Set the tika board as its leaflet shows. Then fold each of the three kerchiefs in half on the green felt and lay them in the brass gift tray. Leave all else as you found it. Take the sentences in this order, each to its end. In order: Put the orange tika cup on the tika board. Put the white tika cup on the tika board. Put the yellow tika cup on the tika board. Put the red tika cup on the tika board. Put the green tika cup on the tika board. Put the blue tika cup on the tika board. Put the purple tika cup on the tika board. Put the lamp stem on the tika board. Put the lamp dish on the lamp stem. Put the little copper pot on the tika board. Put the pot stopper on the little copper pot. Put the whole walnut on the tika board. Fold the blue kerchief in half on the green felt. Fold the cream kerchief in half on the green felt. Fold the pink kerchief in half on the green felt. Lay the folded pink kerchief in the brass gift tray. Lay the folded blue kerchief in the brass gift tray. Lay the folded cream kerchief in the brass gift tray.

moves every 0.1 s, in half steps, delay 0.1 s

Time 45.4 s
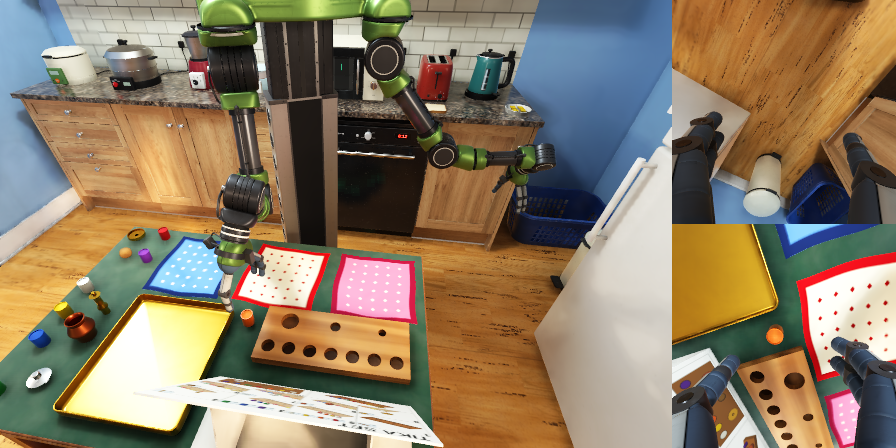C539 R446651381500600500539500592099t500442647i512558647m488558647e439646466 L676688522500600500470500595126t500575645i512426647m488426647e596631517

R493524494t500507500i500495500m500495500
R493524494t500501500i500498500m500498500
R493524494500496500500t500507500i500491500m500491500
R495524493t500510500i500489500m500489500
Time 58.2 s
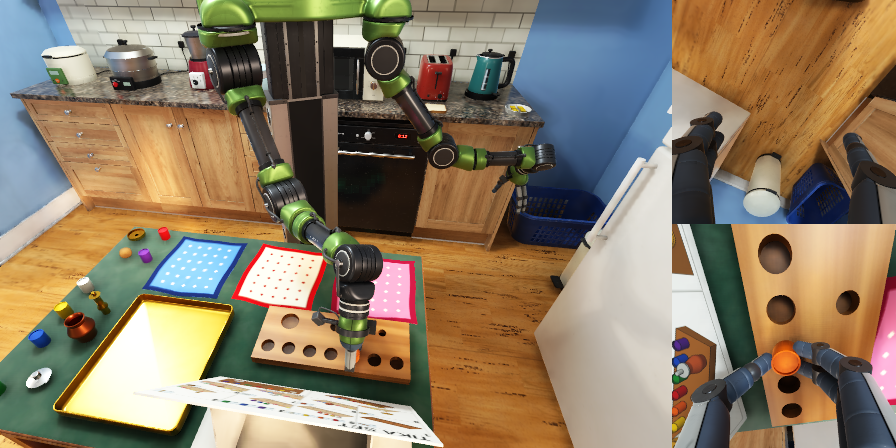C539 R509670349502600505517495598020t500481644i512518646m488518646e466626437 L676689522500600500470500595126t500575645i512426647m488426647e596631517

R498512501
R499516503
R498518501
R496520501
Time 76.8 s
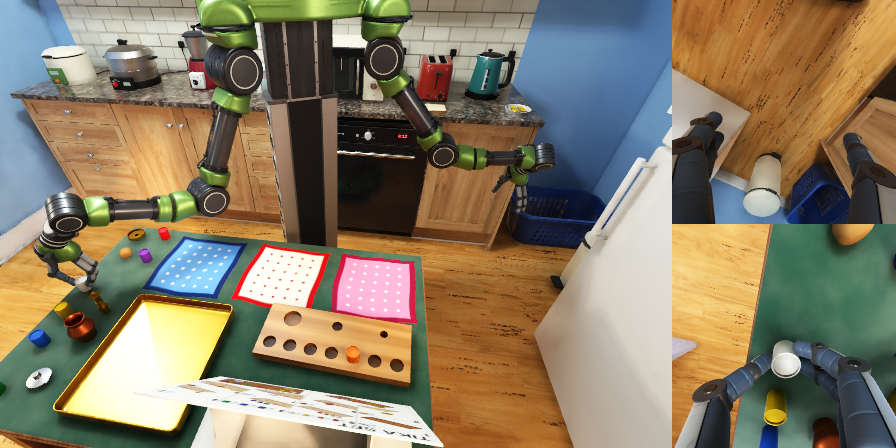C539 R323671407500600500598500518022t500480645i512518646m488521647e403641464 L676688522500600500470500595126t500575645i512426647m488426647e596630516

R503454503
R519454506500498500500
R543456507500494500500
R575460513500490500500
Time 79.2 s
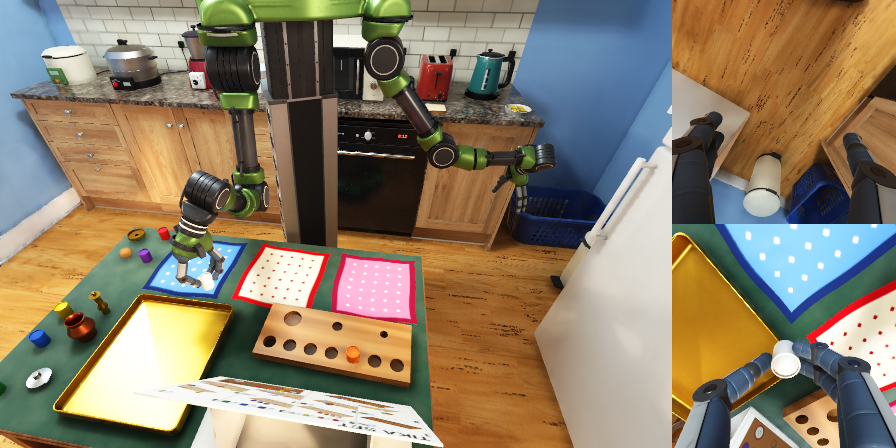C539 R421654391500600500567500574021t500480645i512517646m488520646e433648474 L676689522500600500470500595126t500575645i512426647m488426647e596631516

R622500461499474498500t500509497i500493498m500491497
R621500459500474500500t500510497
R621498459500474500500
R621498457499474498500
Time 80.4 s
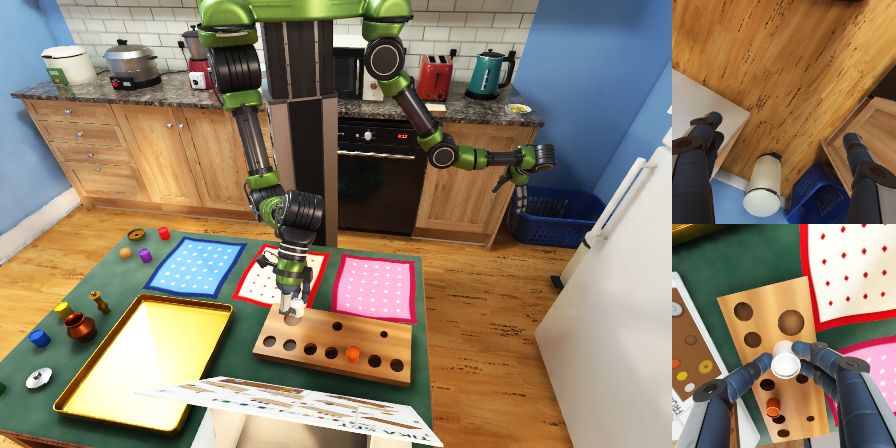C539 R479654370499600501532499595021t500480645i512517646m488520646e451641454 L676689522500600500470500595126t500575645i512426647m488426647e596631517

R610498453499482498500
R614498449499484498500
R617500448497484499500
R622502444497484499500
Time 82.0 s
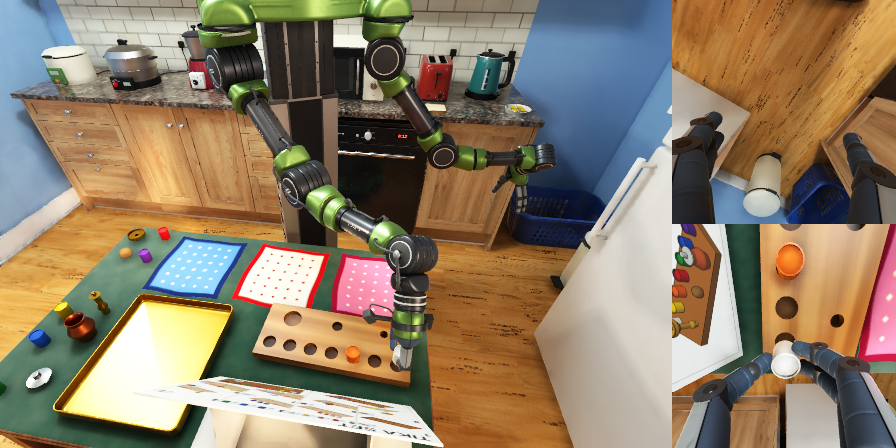C539 R534662344500600500508500600021t500480645i512517646m488520646e482609429 L676689522500600500470500595126t500575645i512426647m488426647e596631517

R496520501
hold
hold
hold
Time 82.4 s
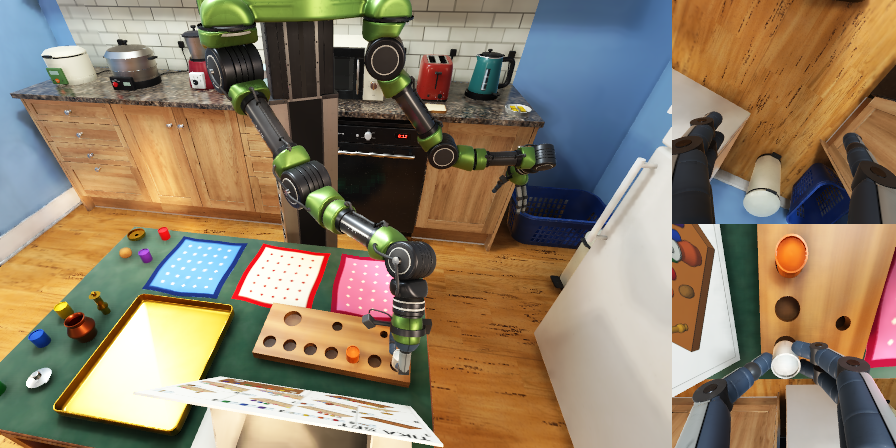C539 R534665343500600500509500600021t500480645i512517646m488520646e482609429 L676689522500600500470500595126t500575645i512426647m488426647e596631517

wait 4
R497496503
hold
hold
hold
R494498502503500497500
R492500503505500496500
R491502503505500496500
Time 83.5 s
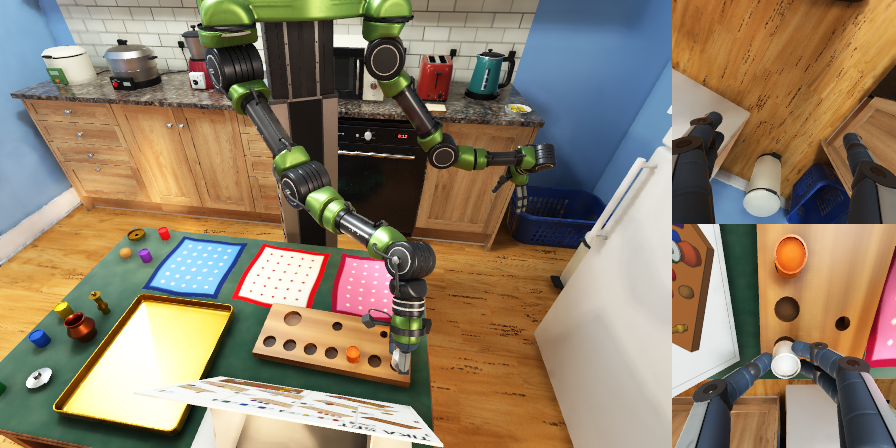C539 R534665344500600500509500600021t500480645i512517646m488520646e481610429 L676689522500600500470500595126t500575645i512426647m488426647e596631517

R492504503503500497500
hold
hold
R499500503
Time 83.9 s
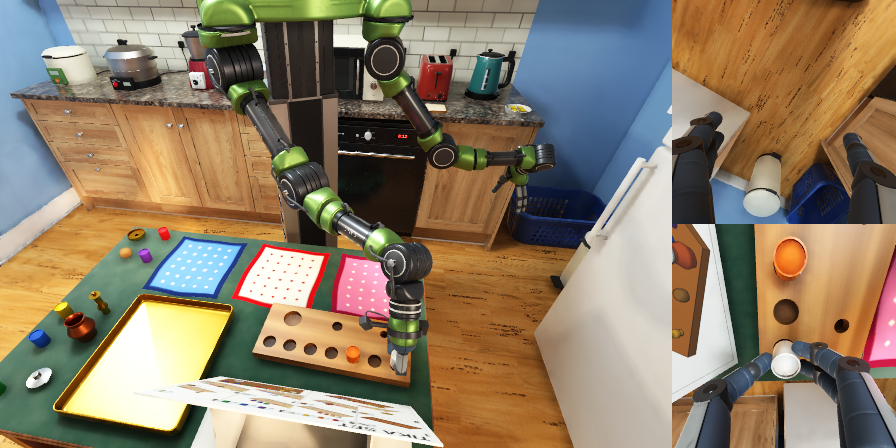C539 R533666344502600502509497600021t500480645i512517646m488520646e481610429 L676689522500600500470500595126t500575645i512426647m488426647e596631517

hold
hold
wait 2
R496500501
R496504501
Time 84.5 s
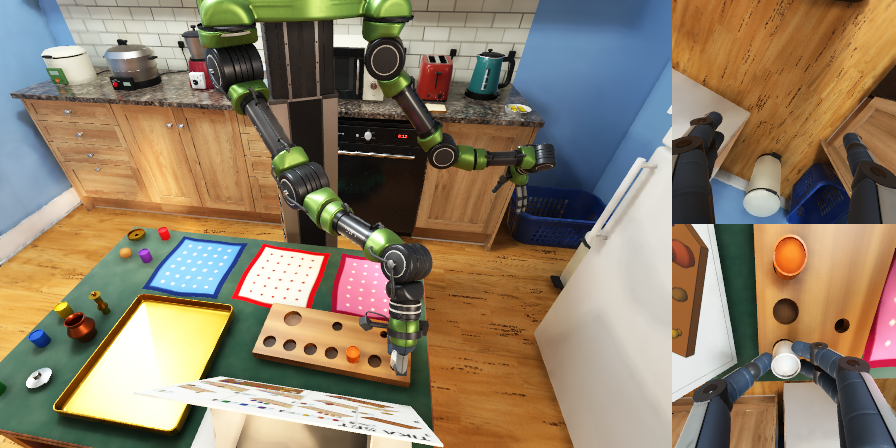C539 R533666344502600503509497600021t500480645i512517646m488520646e481610429 L676689522500600500470500595126t500575645i512426647m488426647e596631517

R496506501
R498508501
R498508501
R499510503
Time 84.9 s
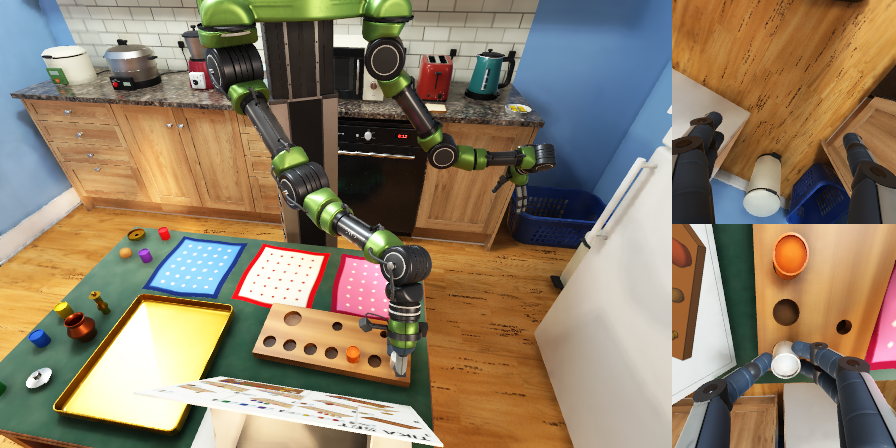C539 R533667344502600503509497600021t500480645i512517646m488520646e481610429 L676689522500600500470500595126t500575645i512426647m488426647e596631517

R497510503
R497510503
R496510501
R496510501
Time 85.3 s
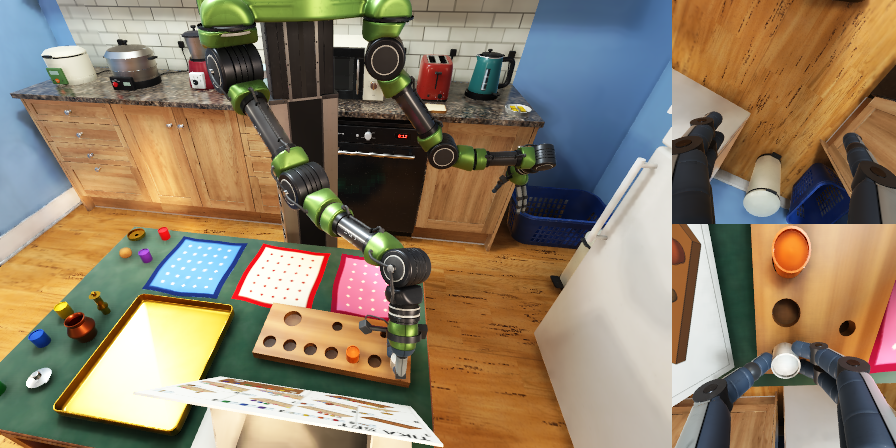C539 R533669344502600503509497600021t500480645i512517646m488520646e481610429 L676689522500600500470500595126t500575645i512426647m488426647e596631517

R498508501
hold
Rt500508497i500495498
hold
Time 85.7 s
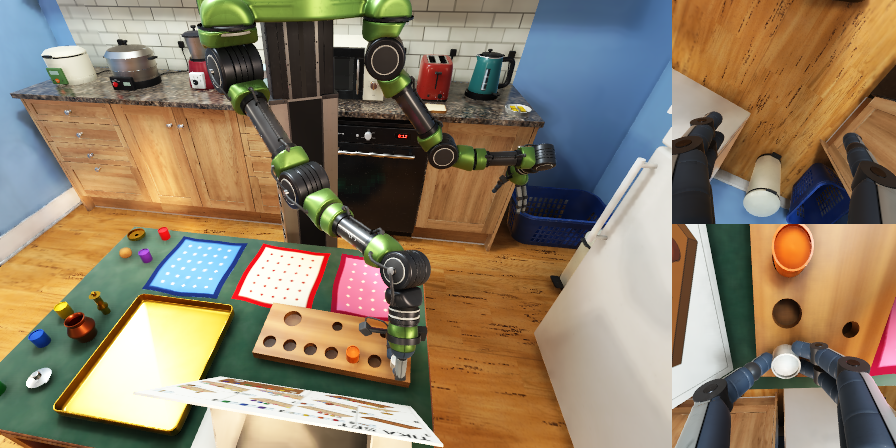C539 R533670344502600502509497600021t500481645i512517646m488520646e481610429 L676689522500600500470500595126t500575645i512426647m488426647e596631517

Rt500509497i500494498m500490497
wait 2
Rt500505499i500497499m500495499
Rt500499500i500499500m500499500
R497498503t500498500i500502500m500502500
Rt500497500i500503500m500503500
Rt500497500i500504500m500504500
Rt500492500i500510500m500508500
Rt500492500i500510500
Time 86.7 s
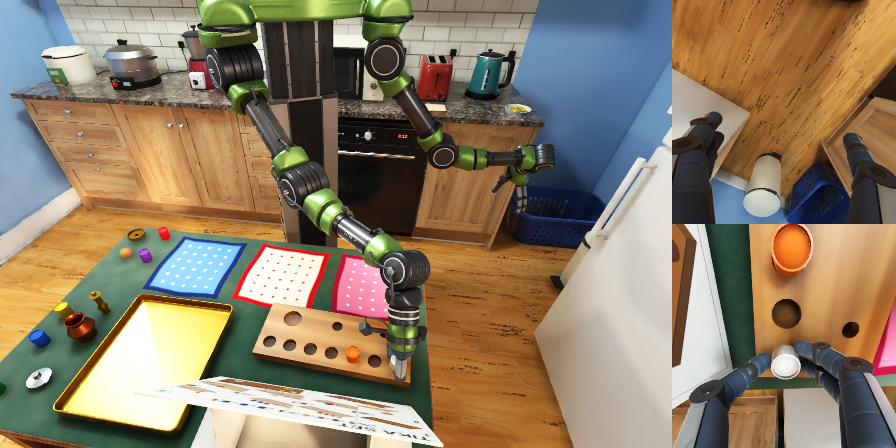C539 R533671344502600503509497600027t500477645i512520646m488523647e481610429 L676689522500600500470500595126t500575645i512426647m488426647e596631517

hold
hold
hold
hold
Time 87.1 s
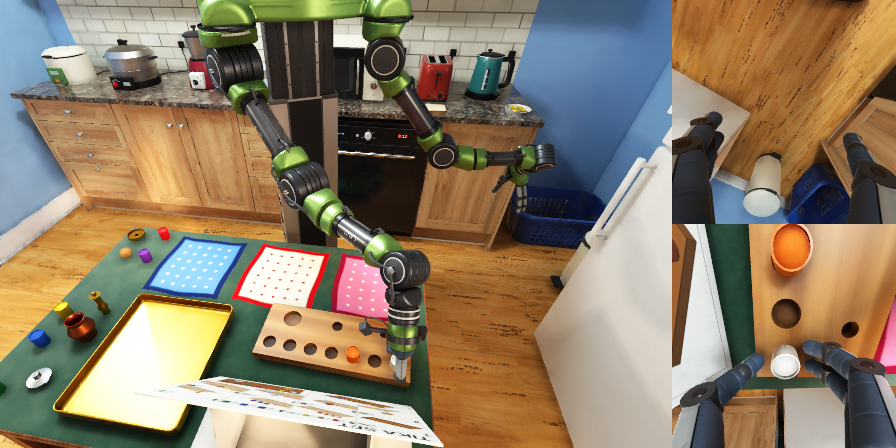C539 R533671344502600503509497600043t500469645i512530646m488530647e481610429 L676689522500600500470500595126t500575645i512426647m488426647e596631517

Ri500501501
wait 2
R496492501
R496484501
R496474501
R498464501t500496500i500504500m500504500
R498458501
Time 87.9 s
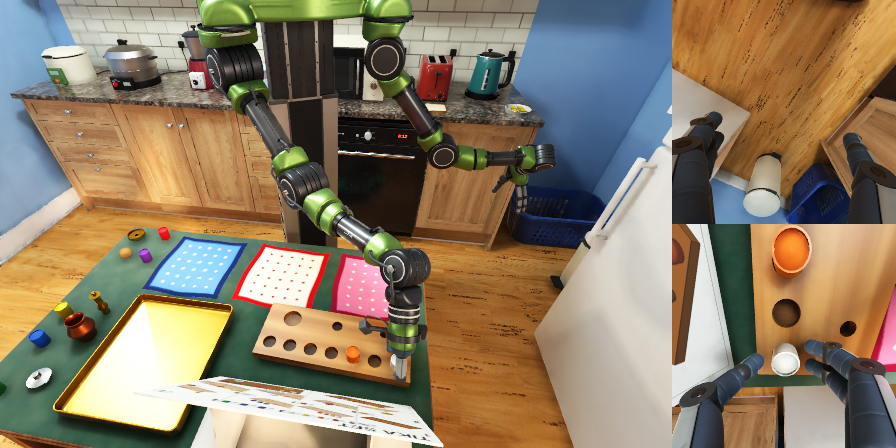C539 R533669344502600502509497600044t500469645i512530647m488530647e481610429 L676689522500600500470500595126t500575645i512426647m488426647e596631517

R497454503
R493456505
R486458507
R466464517500502500500
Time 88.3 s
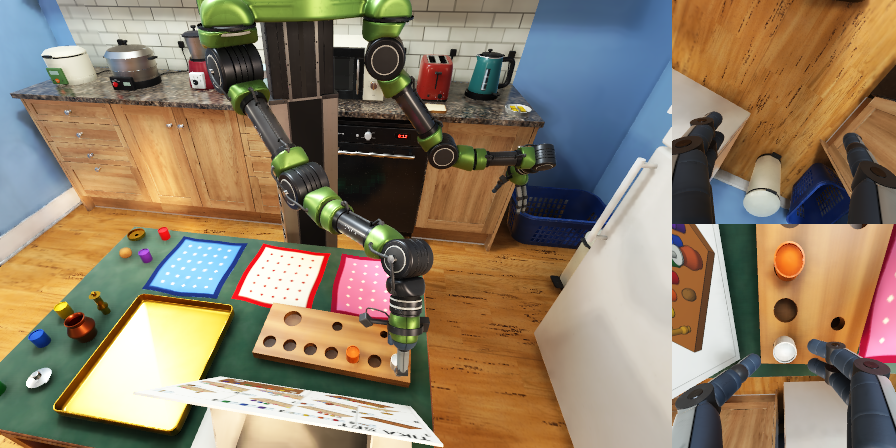C539 R533662344502600502509498600051t500466645i512534647m488534647e480610429 L676689522500600500470500595126t500575645i512426647m488426647e596631517

R442466528498506501500
R415470542499508503500
R395472552499512503500
R379476558499514503500
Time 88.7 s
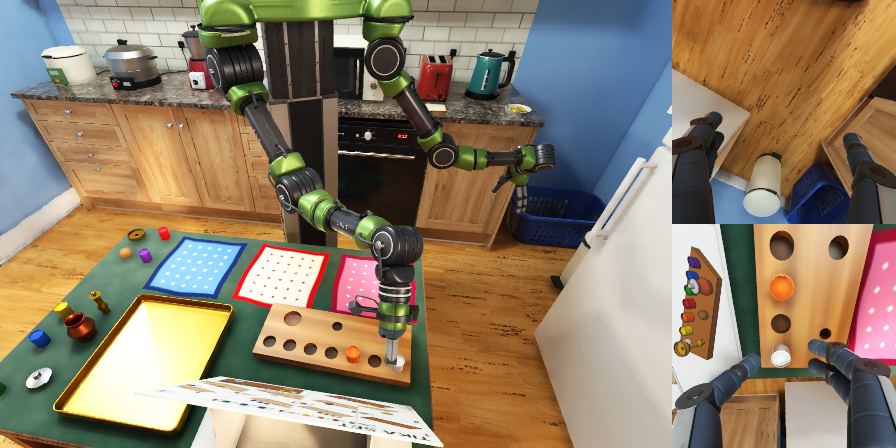C539 R526657347502600501511498599051t500466645i512534647m488534647e476617433 L676689522500600500470500595126t500575645i512426647m488426647e596631517

R369478561499514503500
R368482559499514503500
R371486556499514503500
R378490551501516502500
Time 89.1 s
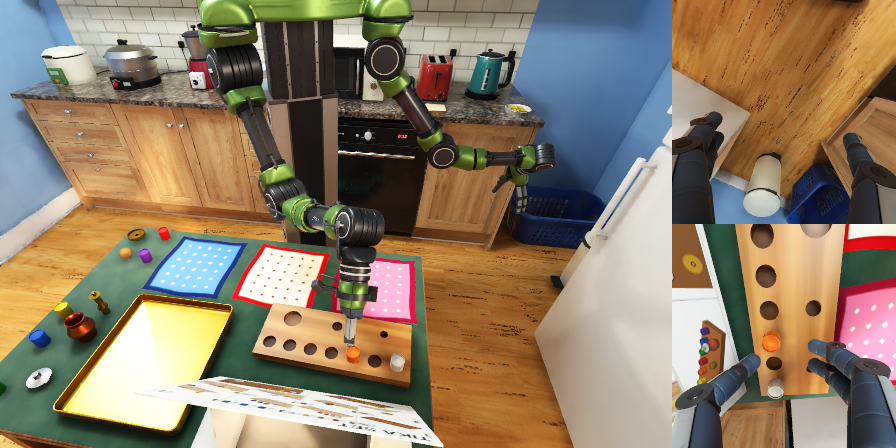C539 R509654355501600500517500599051t500466645i512534647m488534647e466630441 L676689522500600500470500595126t500575645i512426647m488426647e596631517

R383492547501516502500
R387492546501516502500
R389494545501516502500
R391494545503516501500
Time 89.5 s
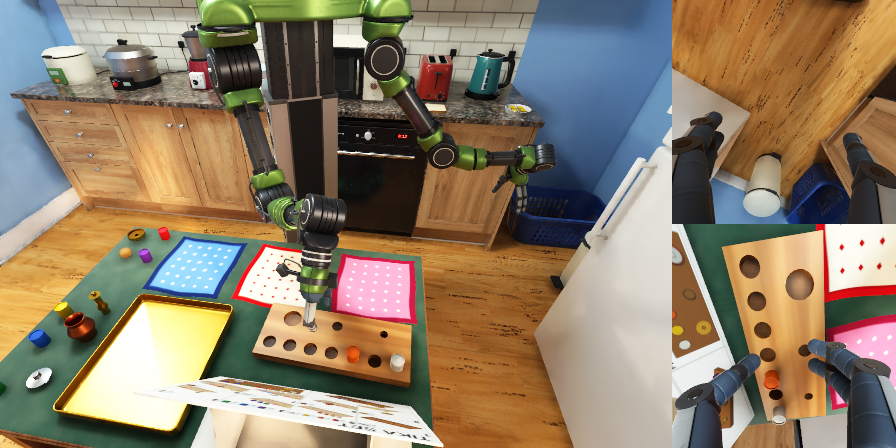C539 R488652364500600500526500596051t500466645i512534647m488534647e456637448 L676689522500600500470500595126t500575645i512426647m488426647e596631517

R390494543503518501500
R390494543500518500500
R388494544500518500500
R388496544500518500500
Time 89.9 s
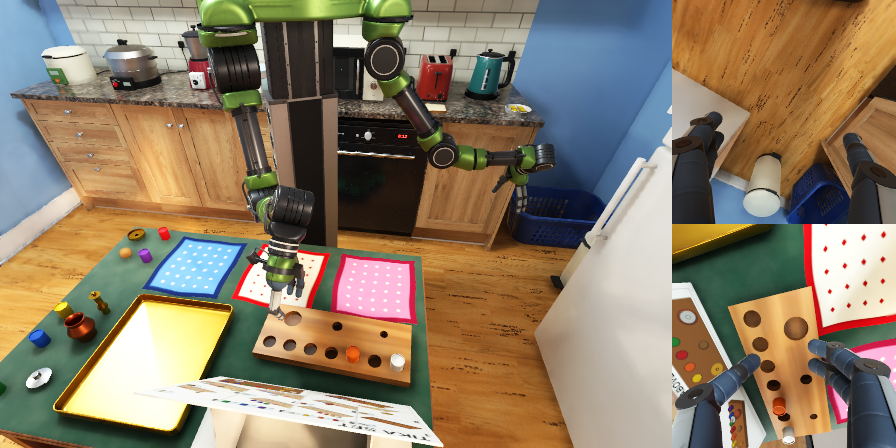C539 R473651370500600500534500594051t500466645i512534647m488534647e449641454 L676689522500600500470500595126t500575645i512426647m488426647e596631517

R387496542501520502500
R389496541501520502500
R389496539501520502500
R388496537500520500500
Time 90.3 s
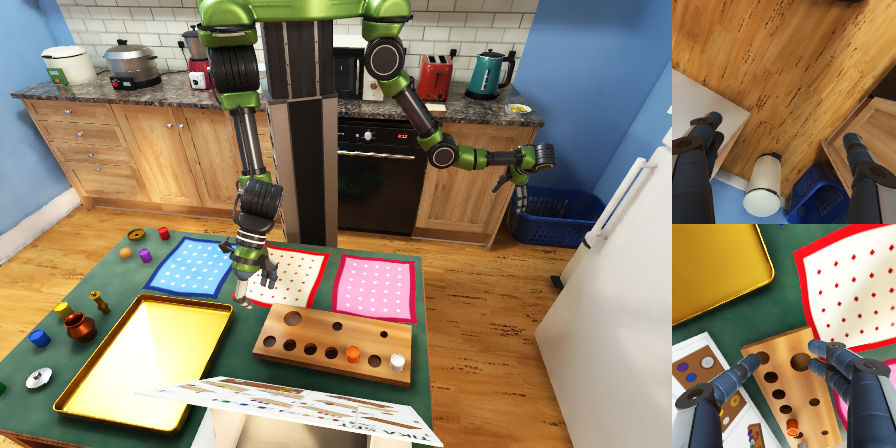C539 R453650377500600500545500589051t500466645i512534647m488534647e442645461 L676689522500600500470500595126t500575645i512426647m488426647e596631517

R387498535500520500500
R387498533500520500500
R386498532501520502500
R387498529501522502500
